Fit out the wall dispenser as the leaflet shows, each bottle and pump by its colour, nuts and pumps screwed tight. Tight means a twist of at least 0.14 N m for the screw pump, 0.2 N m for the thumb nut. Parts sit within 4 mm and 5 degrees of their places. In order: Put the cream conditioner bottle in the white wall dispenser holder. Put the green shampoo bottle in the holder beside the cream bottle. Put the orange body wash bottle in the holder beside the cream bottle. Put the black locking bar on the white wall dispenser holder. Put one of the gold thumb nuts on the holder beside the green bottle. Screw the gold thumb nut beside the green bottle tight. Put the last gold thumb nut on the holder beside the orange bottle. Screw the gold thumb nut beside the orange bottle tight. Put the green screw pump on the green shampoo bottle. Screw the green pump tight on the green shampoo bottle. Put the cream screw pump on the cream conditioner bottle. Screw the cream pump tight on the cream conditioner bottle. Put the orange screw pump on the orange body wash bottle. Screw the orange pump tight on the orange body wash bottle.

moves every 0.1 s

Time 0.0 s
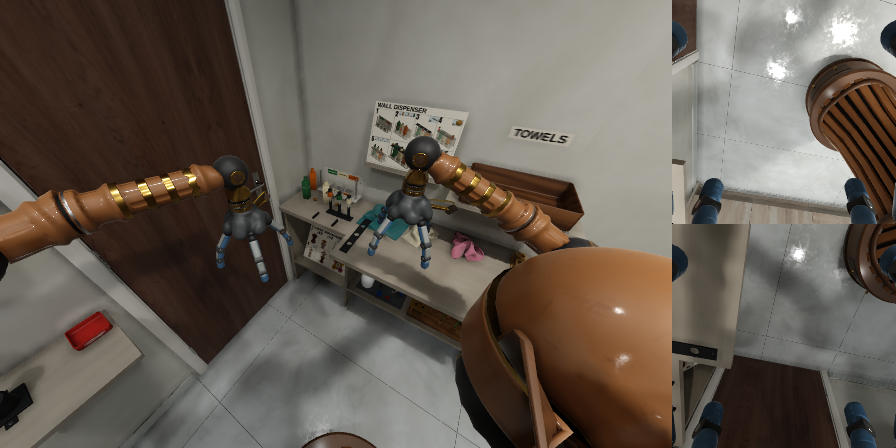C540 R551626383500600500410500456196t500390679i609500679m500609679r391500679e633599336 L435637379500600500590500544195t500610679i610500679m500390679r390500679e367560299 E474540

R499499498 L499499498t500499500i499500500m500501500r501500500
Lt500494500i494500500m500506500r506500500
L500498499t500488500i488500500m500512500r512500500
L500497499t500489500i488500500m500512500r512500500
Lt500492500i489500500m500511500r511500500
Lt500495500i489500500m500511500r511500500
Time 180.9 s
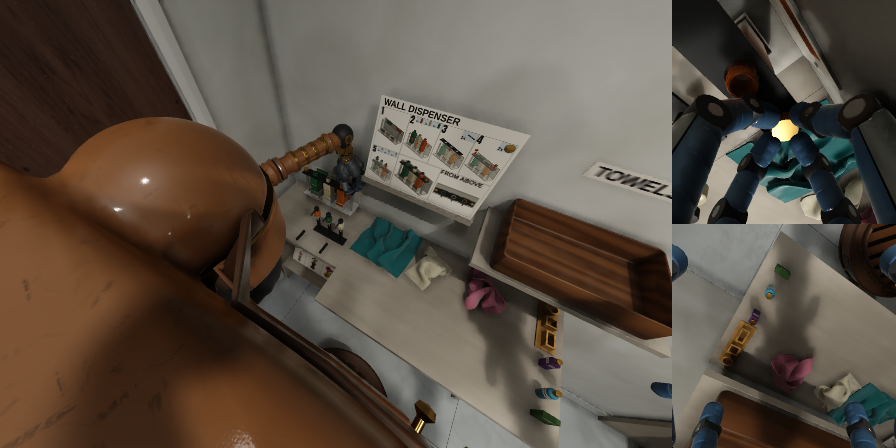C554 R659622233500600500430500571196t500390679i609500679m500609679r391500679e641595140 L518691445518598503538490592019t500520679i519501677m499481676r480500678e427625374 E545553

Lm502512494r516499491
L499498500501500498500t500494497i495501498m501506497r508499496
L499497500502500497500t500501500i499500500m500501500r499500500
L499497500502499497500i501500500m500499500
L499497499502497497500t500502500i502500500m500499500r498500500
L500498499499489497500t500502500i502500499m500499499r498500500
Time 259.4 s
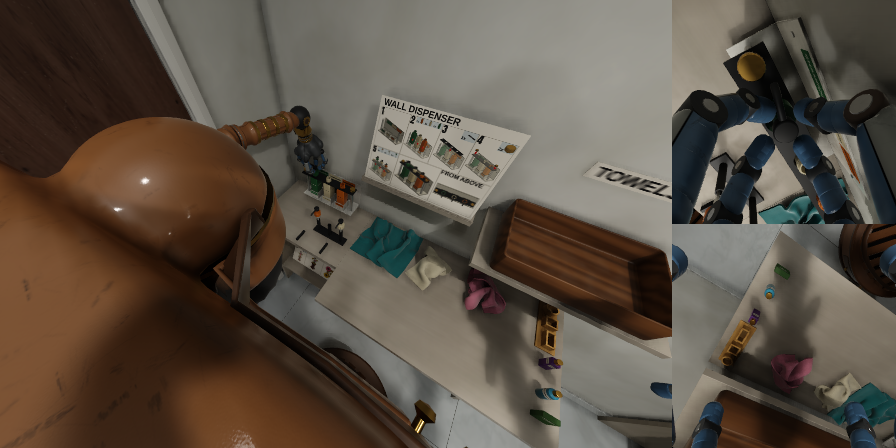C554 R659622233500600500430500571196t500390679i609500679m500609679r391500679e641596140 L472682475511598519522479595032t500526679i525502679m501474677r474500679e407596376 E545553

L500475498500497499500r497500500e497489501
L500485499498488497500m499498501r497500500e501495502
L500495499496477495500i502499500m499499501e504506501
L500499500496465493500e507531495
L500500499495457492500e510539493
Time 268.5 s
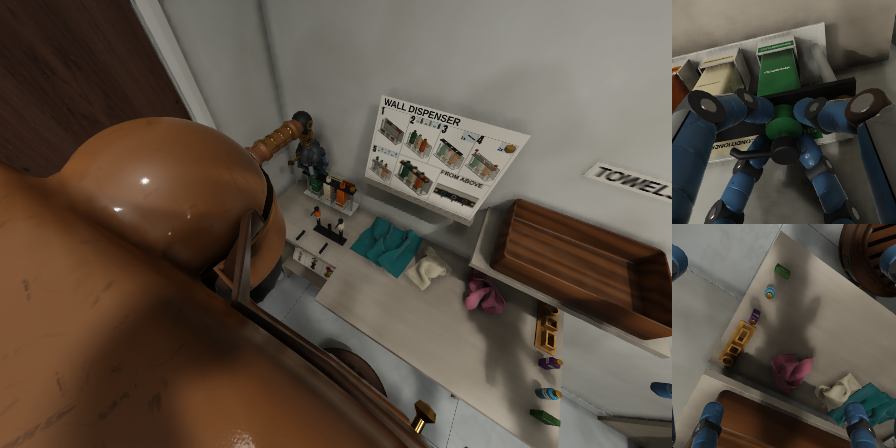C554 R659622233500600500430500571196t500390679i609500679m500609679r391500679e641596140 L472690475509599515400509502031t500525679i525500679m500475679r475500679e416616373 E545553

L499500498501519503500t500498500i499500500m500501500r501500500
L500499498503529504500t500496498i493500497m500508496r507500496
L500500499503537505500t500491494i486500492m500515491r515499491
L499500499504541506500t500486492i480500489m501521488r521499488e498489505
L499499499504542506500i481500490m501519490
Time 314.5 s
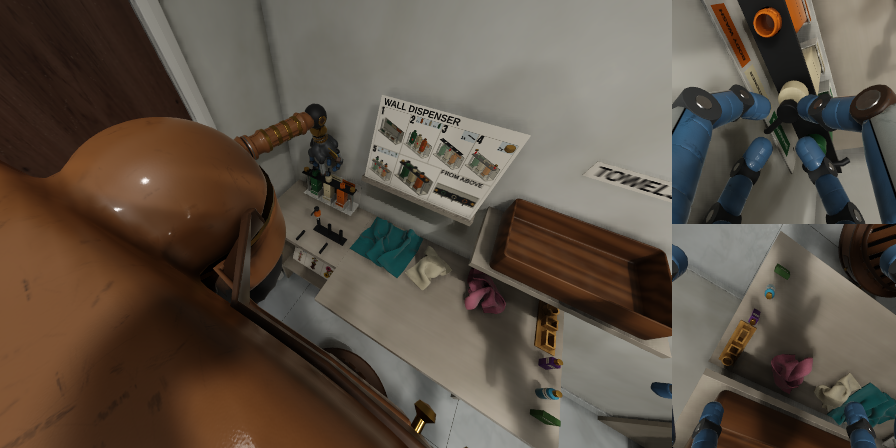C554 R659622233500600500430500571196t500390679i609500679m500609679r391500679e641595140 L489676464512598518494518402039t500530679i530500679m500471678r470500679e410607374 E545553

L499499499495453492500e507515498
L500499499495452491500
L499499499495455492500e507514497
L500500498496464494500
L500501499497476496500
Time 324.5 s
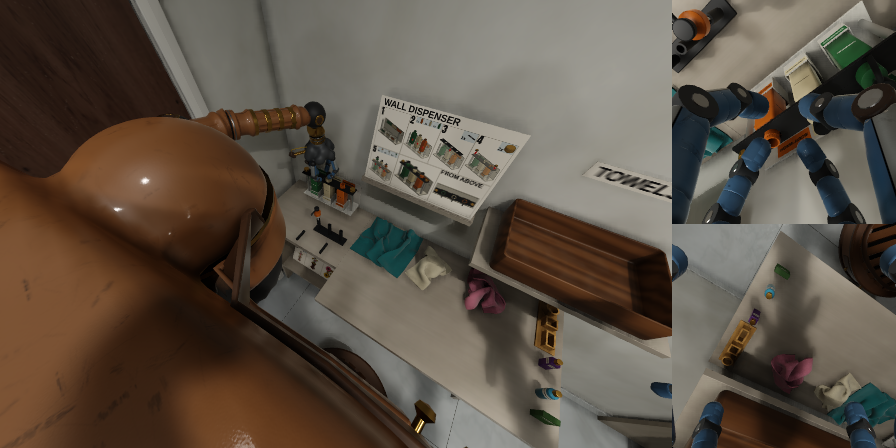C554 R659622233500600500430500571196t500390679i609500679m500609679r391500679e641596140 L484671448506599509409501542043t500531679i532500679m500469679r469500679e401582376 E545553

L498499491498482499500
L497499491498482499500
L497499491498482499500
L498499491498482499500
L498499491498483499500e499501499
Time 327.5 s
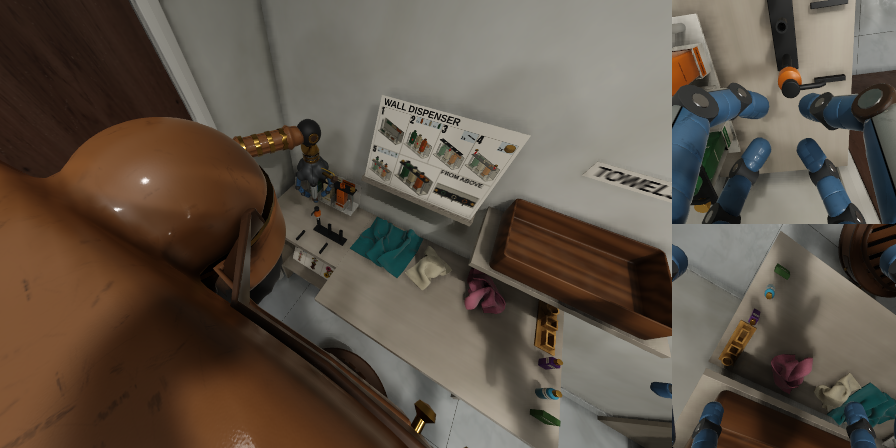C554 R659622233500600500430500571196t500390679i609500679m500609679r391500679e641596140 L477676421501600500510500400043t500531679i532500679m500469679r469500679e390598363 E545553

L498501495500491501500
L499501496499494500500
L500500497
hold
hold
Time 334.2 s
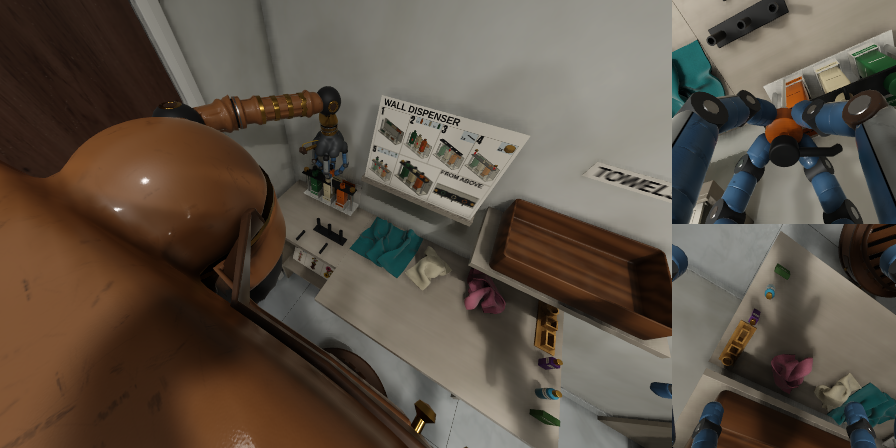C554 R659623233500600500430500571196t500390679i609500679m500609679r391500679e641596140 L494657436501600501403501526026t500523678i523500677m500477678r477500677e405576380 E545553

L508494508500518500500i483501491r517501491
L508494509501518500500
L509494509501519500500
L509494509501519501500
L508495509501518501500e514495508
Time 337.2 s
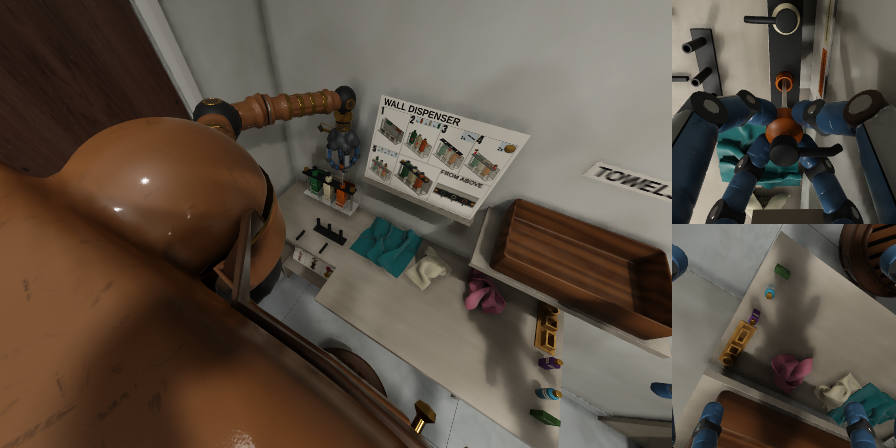C554 R659622233500600500430500571196t500390679i609500679m500609679r391500679e641596140 L507665452501600501479499598026t500523678i523501678m500477678r477501677e423580388 E545553

L499530499501500499500e505516500
L500527499e505513500
L500520499501499499500t500489495i487501494m499514493r513500494
L499512499i486501493m499515492r514500493
L499504499
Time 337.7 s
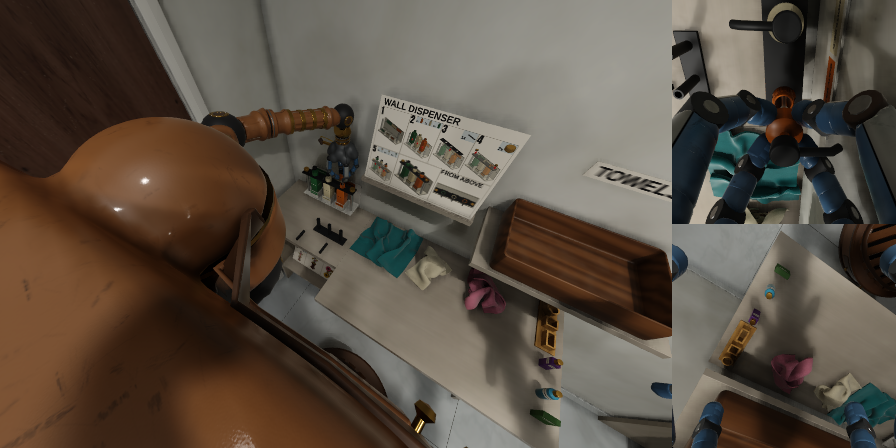C554 R659622233500600500430500571196t500390679i609500679m500609679r391500679e641595140 L507678452502600502478499598026t500523678i523501678m500477678r477500678e424587388 E545553

Lt500491495i490501495m500512494r512500494
hold
L499499499
Lm499512494
hold
L500501499501501499500
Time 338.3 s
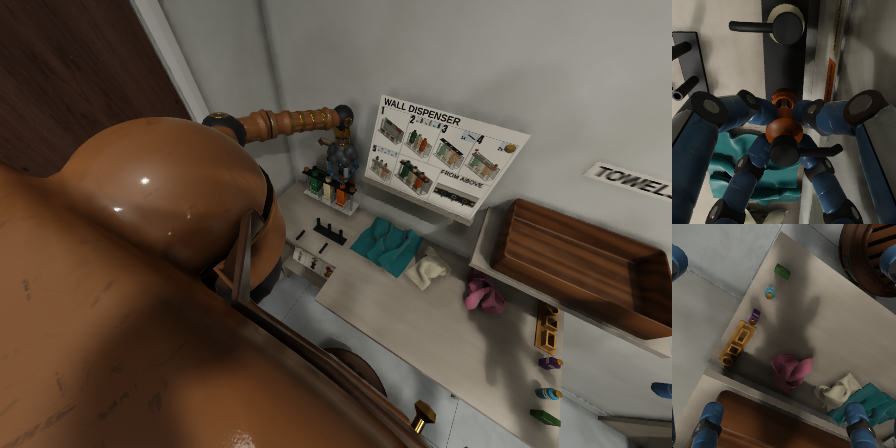C554 R659622233500600500430500571196t500390679i609500679m500609679r391500679e641595140 L506679452502600502478498598026t500523678i523501678m500477678r477500678e424587388 E545553

L499504498502501499500
L498509497503500498500
L498513498504500497500
L498513498505500497500
L498510498504500497500
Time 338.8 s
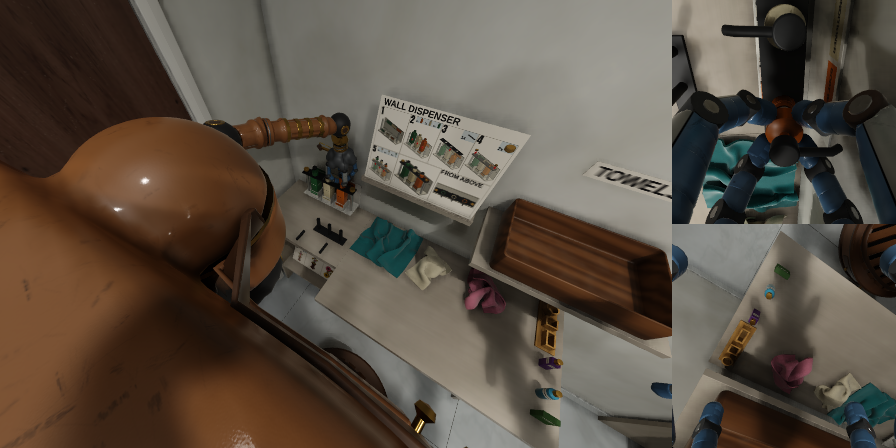C554 R659622233500600500430500571196t500390679i609500679m500609679r391500679e641595140 L506684452506599508479493597026t500523678i523501678m500477678r477500678e420591385 E545553

L499507498503500498500
L499505499
L500503499
L500501500
L501500500
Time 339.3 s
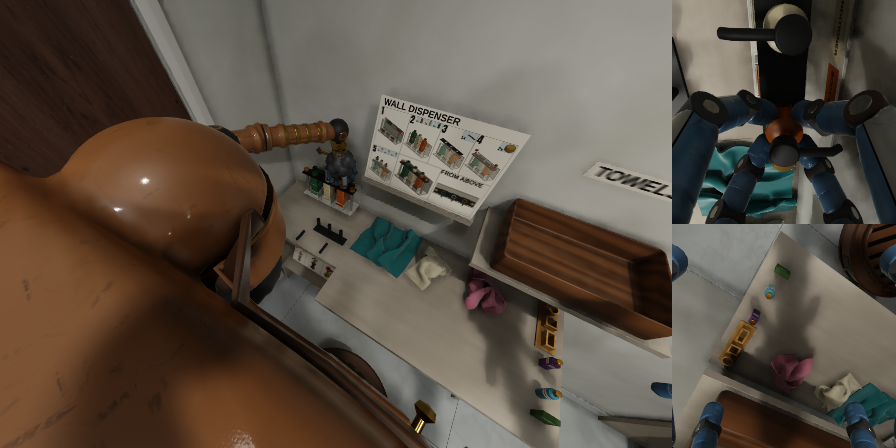C554 R659622233500600500430500571196t500390679i609500679m500609679r391500679e641595140 L506688452508599511479491597026t500523678i523501678m500477678r477500678e419593384 E545553

L501500501
Le505497503
L500499501
L501498501499500501500
L501499501497500501500r512501494
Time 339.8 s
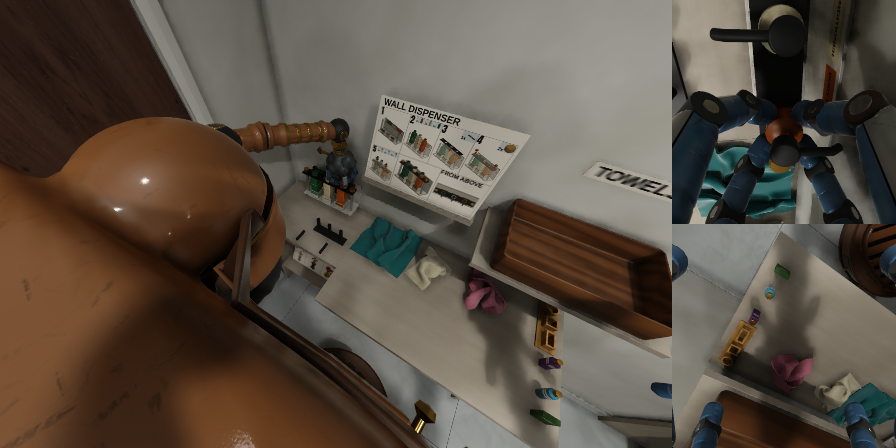C554 R659622233500600500430500571196t500390679i609500679m500609679r391500679e641596140 L507688453507599510479492597026t500523678i523501678m500477678r477500678e421592385 E545553

L501500501497500502500
L500500501496500503500
L499500499496500503500t500489495i487501494m499514493r514501493
L499501498497500502500t500490495i490501495m499512494r512501494
L499502497
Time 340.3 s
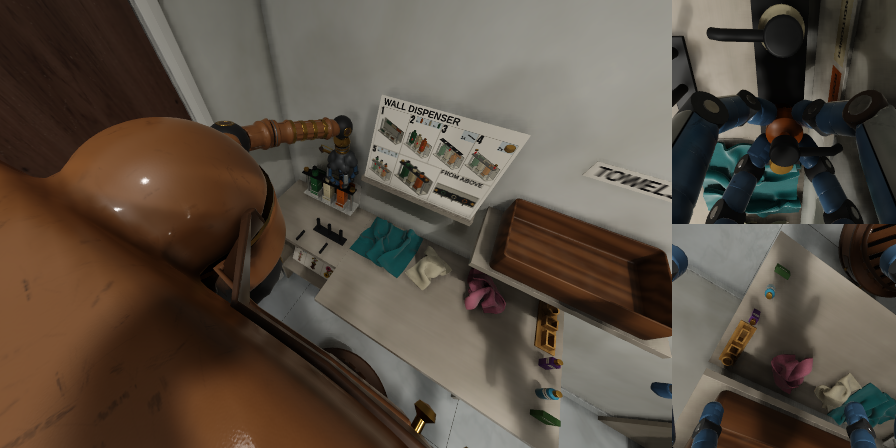C554 R659622233500600500430500571196t500390679i609500679m500609679r391500679e641595140 L507689453503600503479498598026t500523678i523501678m500477678r477501678e426592387 E545553

L498503497
L498503498
Li489501495m499513494r513501494
Lt500488494i487501494m499515493r515501493
Lt500487493i485501492m499517491r517501491
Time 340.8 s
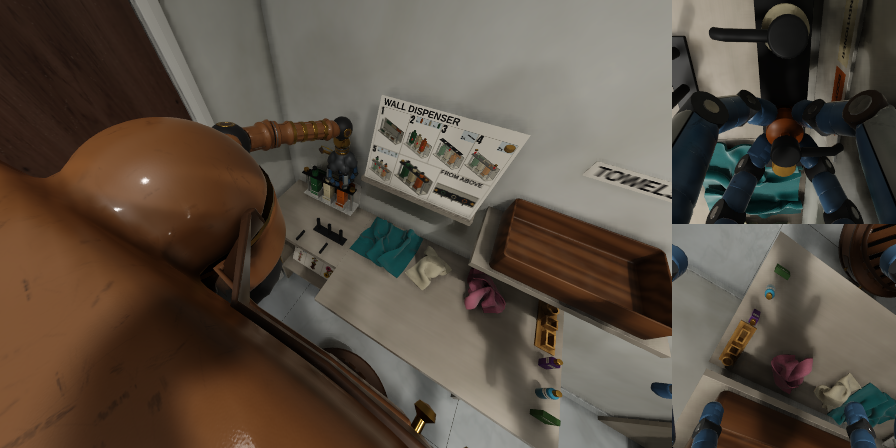C554 R659622233500600500430500571196t500390679i609500679m500609679r391500679e641596140 L507689453503600503479498598026t500523678i523501677m500477678r476501678e426593387 E545553

Lt500486493i484501492m499518491r518501491
L498501499502500499500t500488494i486501493m500516492r516501492
L498501498505500498500i487501494m500515492
L498500498507500496500t500489494i488501494m500514493r514500492
L498500497507500495500i489501495m499513494r514500493
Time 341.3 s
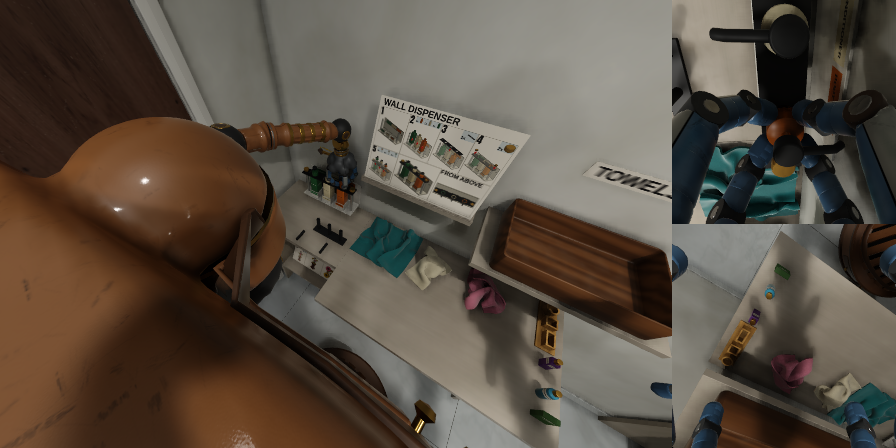C554 R659622233500600500430500571196t500390679i609500679m500609679r391500679e641596140 L507689453506599509479493598026t500524678i523501677m500478678r476501678e421593385 E545553

L499500498506505497500t500489494m499512494
L500500499505514500500i490500495r514500493e496496499
L500500499504526502500t500490495i493501497m500509496r512500494
L500500500504537504500t500491496i495501498m501506497r510499495
L499499500504538505500t499490495i493501498m501508497r512499494
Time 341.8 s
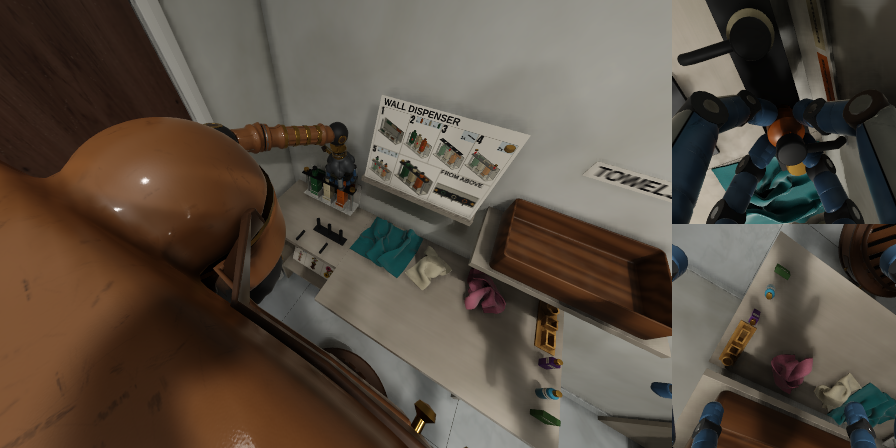C554 R659622233500600500430500571196t500390679i609500679m500609679r391500679e641596140 L507689453509599513516485598027t500525679i523501677m499478677r476502678e418591384 E545553

L499499499503530504500t499488494i492501496m501509496r513499493e503492503
L499500499502519502500i490501496m500510496
L499500500502508501500
L499499500501502500500
Lt499488494i490502495
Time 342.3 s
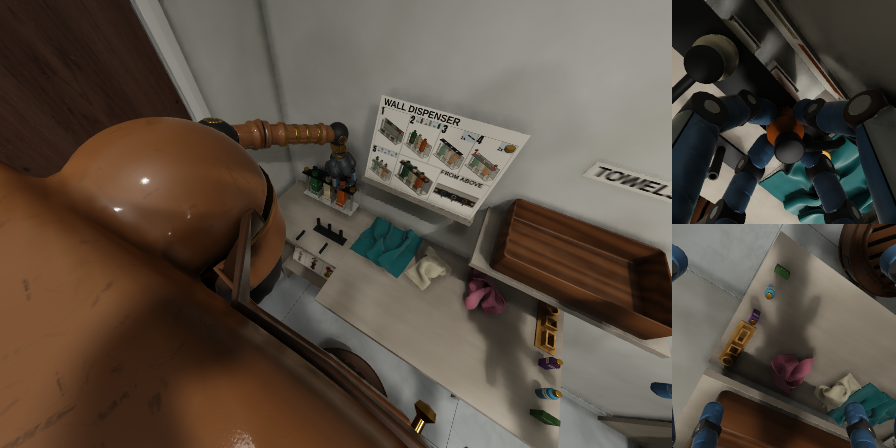C554 R659622233500600500430500571196t500390679i609500679m500609679r391500679e641596140 L507690453509599513547484587027t500524679i523501678m500478677r477501678e419589385 E545553

hold
L500499499501499499500t500494497i495501498m500505498r506500497
L499498499503500498500t500501500i500499500m500501500r501500500
L499489499504500497500i501500500m500499500r499500500
L499476498503500498500t500501500i502500500m500498500r499500500
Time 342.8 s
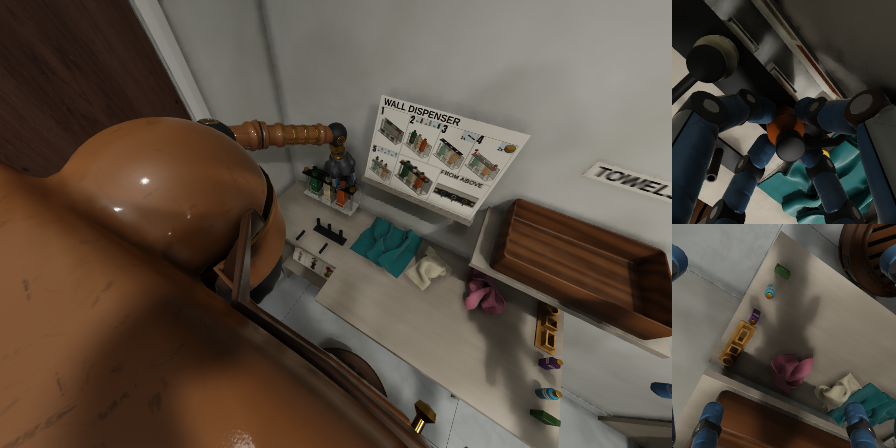C554 R659622233500600500430500571196t500390679i609500679m500609679r391500679e641596140 L506688452511598516546481587030t500526679i525501679m500477678r475502679e416589384 E545553

L499469498502500499500t500501499i502500499m500498499r498500499e495483501
L500469498501500499500t500504500i504500500m500496500r496499500e496482501
L500478499500495498500t500503500i504499501m500495501
L500490499498485497500i503499501r497499501
L500498499496473495500
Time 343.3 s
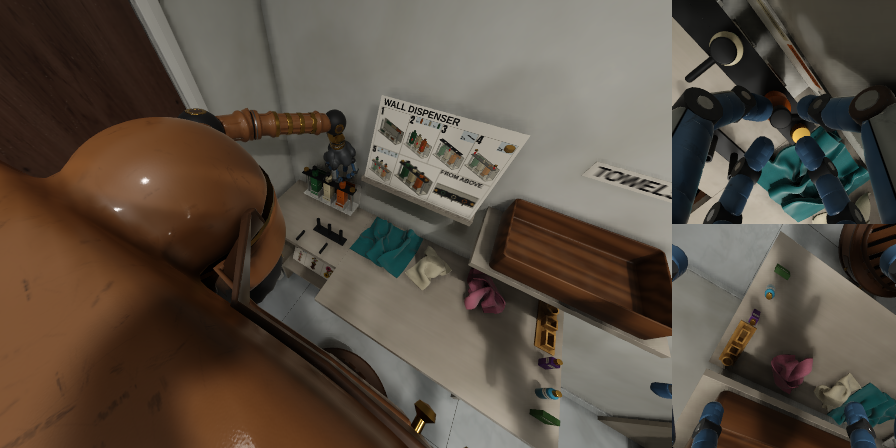C554 R659623233500600500430500571196t500390679i609500679m500609679r391500679e641596140 L507675453512598519536478591038t500529679i528501679m500472678r471501678e413583384 E545553

L499500500495461493500m500498501e503510500
L499500499494455492500
L499498499494453491500i501500500
L499499499494452491500e502515498
L500499499494453491500
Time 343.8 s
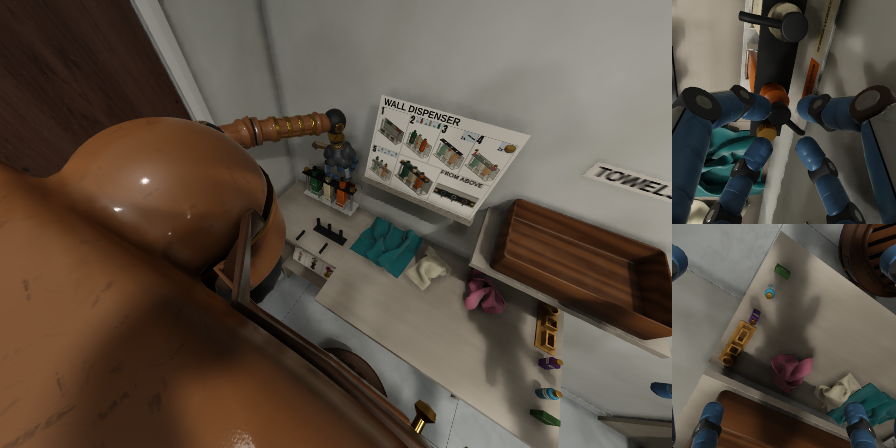C554 R659622233500600500430500571196t500390679i609500679m500609679r391500679e641596140 L506675453512598518453490588039t500529679i530500679m500470679r471500679e412590382 E545553

L500500499495453492500e504513499
L500500499494453492500
L500499499494453491500
L499499499494453491500e503516497
L499499498494453492500
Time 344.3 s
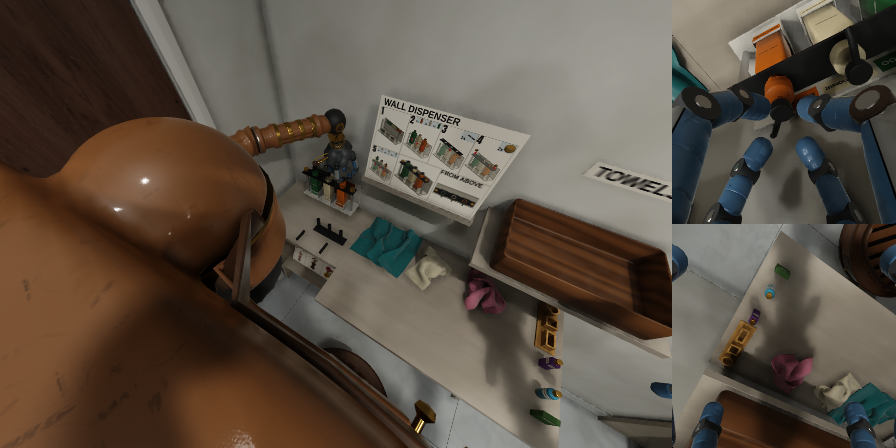C554 R659622233500600500430500571196t500390679i609500679m500609679r391500679e641596140 L506675453512598518402509517039t500529679i530500679m500470679r471500679e413598379 E545553

L500499499495453492500
L500500499495453491500e506517497
L500500499494452491500
L500499499494452491500
L500500498494453492500e508519496
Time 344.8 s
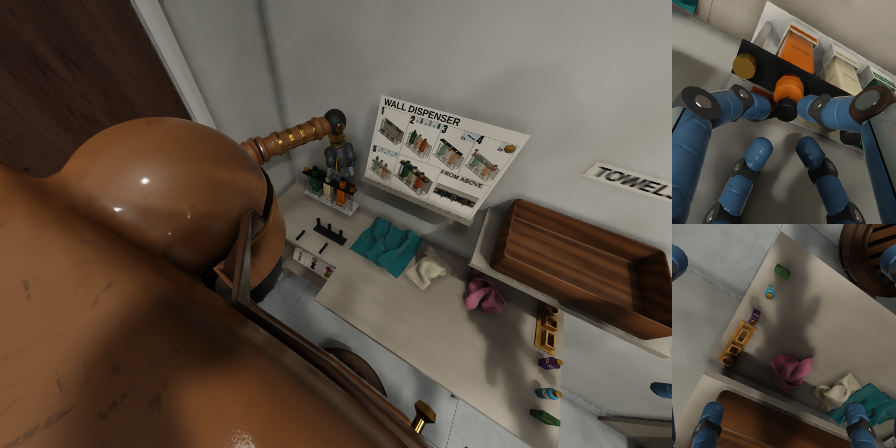C554 R659622233500600500430500571196t500390679i609500679m500609679r391500679e641596140 L507675453512598518430521432039t500529679i530500679m500470679r471500679e415609376 E545553

L499499499495459493500
L499499499497468494500
L499503499498480496500
L500509499499492499500e504504500
L500517499
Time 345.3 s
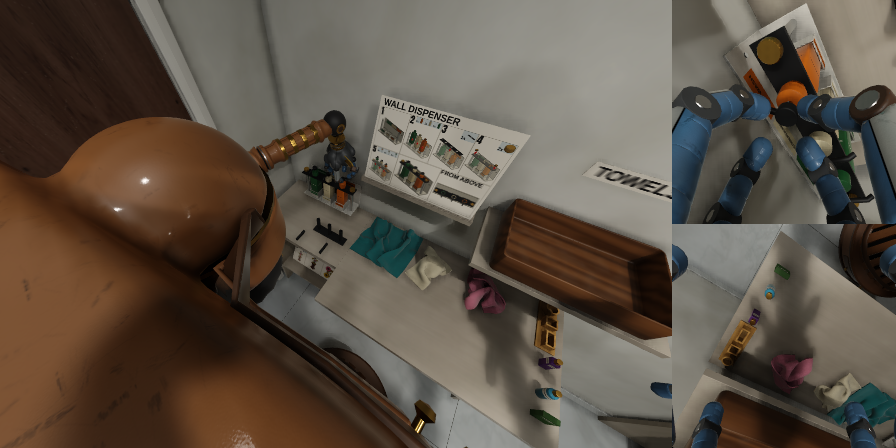C554 R659622233500600500430500571196t500390679i609500679m500609679r391500679e641596140 L507677452512598518475520405039t500529679i530500679m500470679r471500679e417615375 E545553

L499525500
L499527499
L499521499
L499512499
hold
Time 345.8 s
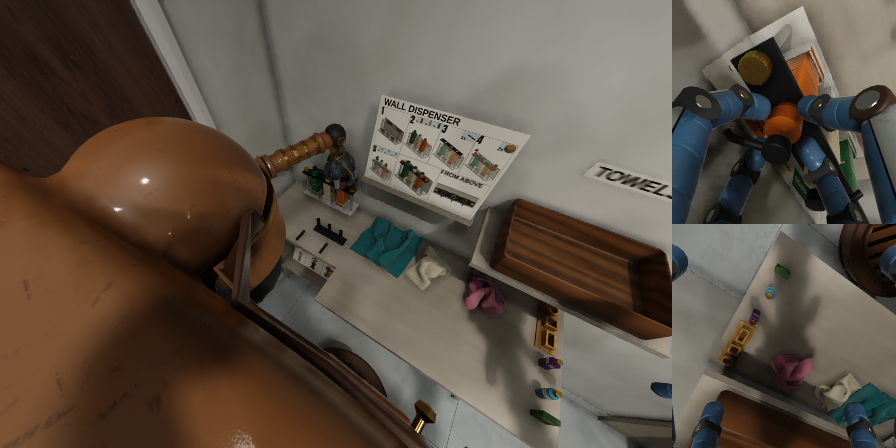C554 R659622233500600500430500571196t500390679i609500679m500609679r391500679e641596140 L506689453512598518475520405039t500529679i530500679m500470679r471500679e418621372 E545553

hold
hold
hold
L500500499499500500500t500495500i495500500m500504500r504500500
L500500500498500501500
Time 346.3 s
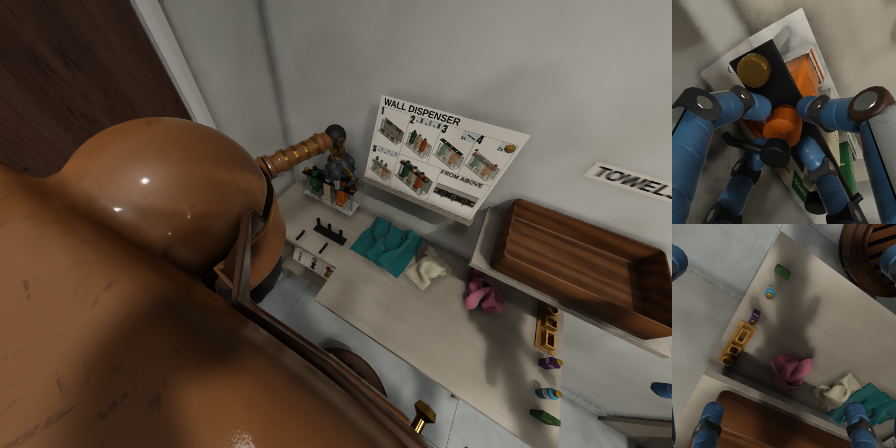C554 R659622233500600500430500571196t500390679i609500679m500609679r391500679e641596140 L507690453511598517474519405035t500527679i528500679m500472679r472500679e419621372 E545553

L500499500497500502500t500495500i495500500m500505500r505500500
L500499500497501502500t500495500i495500500m500505500r505500500
L500499499500510502500t500499500i498500500m501500500r505500500e503491507
L499500499502521503500t500497498i497500498m500503498r503500498
L499500499503533505500t500494496i491500495m501509495r508499495
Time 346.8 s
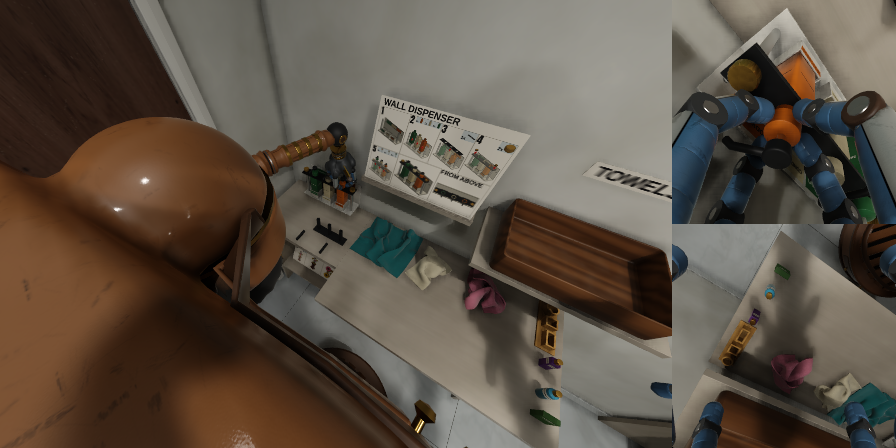C554 R659622233500600500430500571196t500390679i609500679m500609679r391500679e641596140 L507690453509599514453517413030t500524679i525500679m499474679r476501679e420617375 E545553

L500499499504543506500t500490495i486500493m501515493r513499493e499482509
L499499500505547507500t500490495i485501493m501516493r514499493
L499499499505548507500i486501493
L499498499504548506500m502515493e500482508
L499498500504548507500i488502494m503514493r515498492
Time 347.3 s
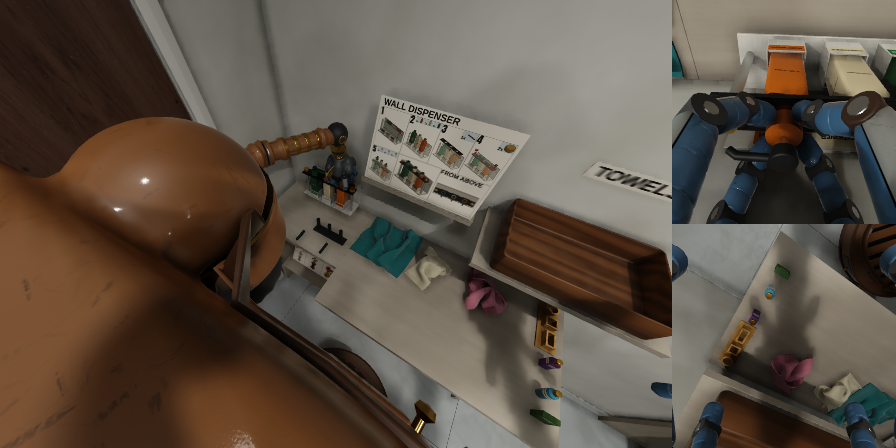C554 R659622233500600500430500571196t500390679i609500679m500609679r391500679e641596140 L507690453509599513402511486027t500523678i522499677m498476678r476502679e418608379 E545553

L499499499505548507500r515497492e501483507
L499499499505548506500
L498498500505547506500e501484506
L499499500505547507500
L499498500506548507500t500490495i489503496m504513494r516496492
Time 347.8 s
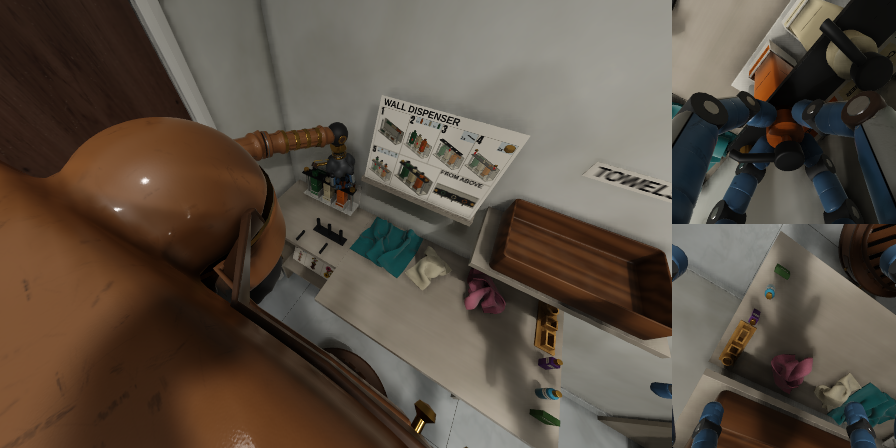C554 R659623233500600500430500571196t500390679i609500679m500609679r391500679e641596140 L507690452509599513429497570027t500523679i522500677m498477677r476502679e418599382 E545553

L500499499506548506500e501486505
L499498500506548506500
L499498499505548507500m503511495r516496491
L500499499505548506500e504487505
L500499500505546506500
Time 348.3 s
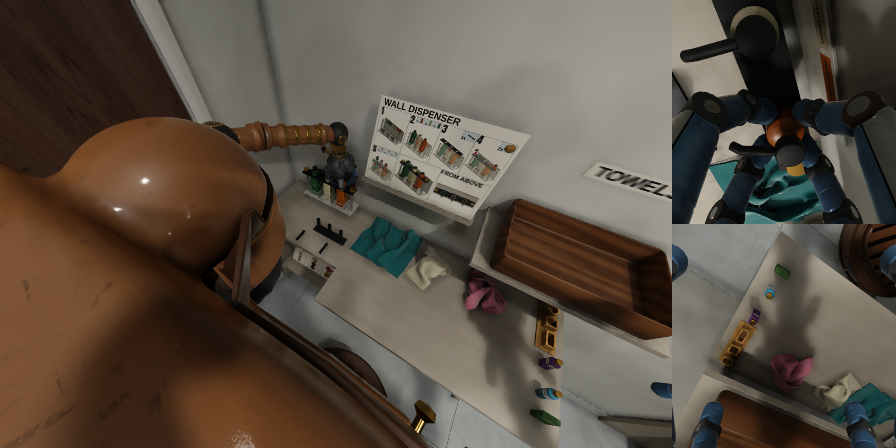C554 R659622233500600500430500571196t500390679i609500679m500609679r391500679e641596140 L507690452509599513514486598027t500524679i523501678m500478677r477501678e419591385 E545553

L499499500505537505500
L500499499504527503500t500488493i487500493m501509496r514497492
L499498499503514501500
hold
L499499500501500499500
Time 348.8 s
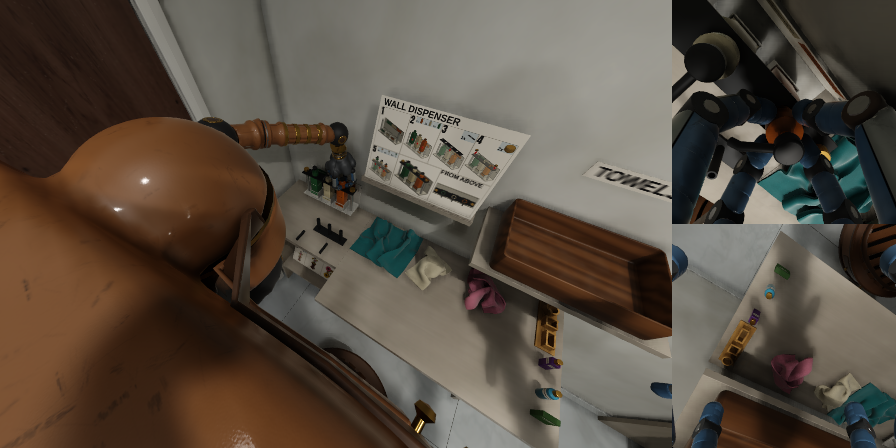C554 R659622233500600500430500571196t500390679i609500679m500609679r391500679e641596140 L507690452509599513546484587027t500524679i524501678m500477677r477500678e419589385 E545553

Lt500488494m500510497r514499493
hold
Lt500491496i490501496m500507498r510499495
L500498499503500499500t500497498i497500498m500502499r504500498
L500494499504500498500t500500499i501500500m500499500r499500500
L499483499504500497500t500501500i501500500m500499500e490491497
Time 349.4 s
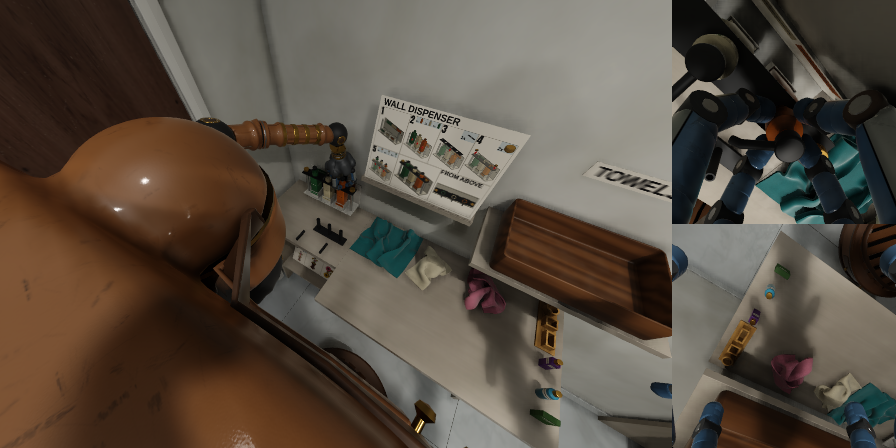C554 R659622233500600500430500571196t500390679i609500679m500609679r391500679e641596140 L507688452510598516546481587030t500525679i526501679m500475677r475500678e417588384 E545553

L499472498t500501500i501500500m500499500r499500500e492485499
L499468497502500499500t500503500i502500500m500498500r498500500e494483500
L499473498501498499500t500504500i504499500m500496501r496500500
L500484499498490498500r496500500
L500495500497479496500m500497501
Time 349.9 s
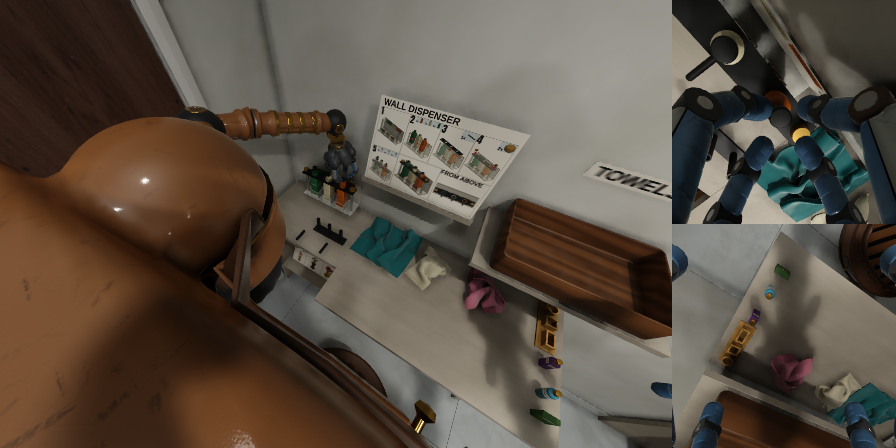C554 R659622233500600500430500571196t500390679i609500679m500609679r391500679e641595140 L507675453512598518535479591037t500529679i529501679m500472678r472500678e413581384 E545553

L500500500496466494500r498500501e503510500
L499500499494457492500
L499499498494454491500e502512499
L499499499495453491500
L500499499495453491500
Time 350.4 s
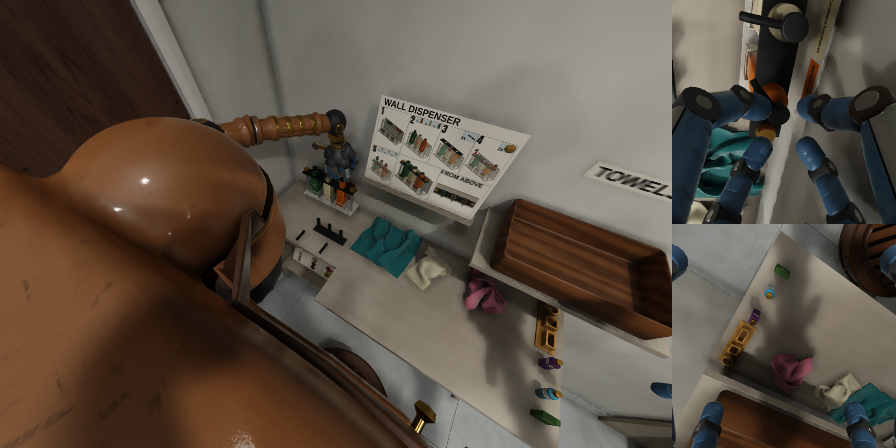C554 R659622233500600500430500571196t500390679i609500679m500609679r391500679e641596140 L507676453512598518452490587039t500529679i529500679m500471678r470500679e412588382 E545553

L500500499494453491500e502513498
L500499499494453491500
L500499499494453492500
L499499499494453492500
L499499499494453491500e504517497
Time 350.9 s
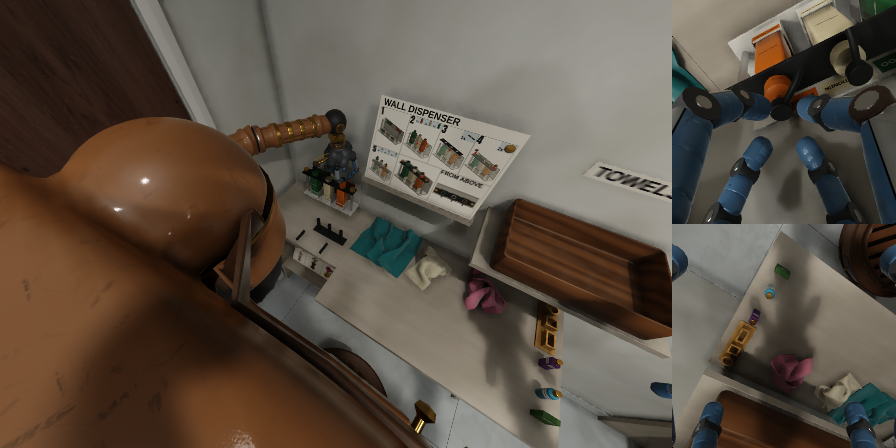C554 R659622233500600500430500571196t500390679i609500679m500609679r391500679e641596140 L506676453512598518402509516039t500529679i529500679m500471678r470500679e413597380 E545553

L499500499494453491500
L500499499495454491500e505517497
L500499499495454492500
L500499499494453492500e507517497
L500500499495456492500
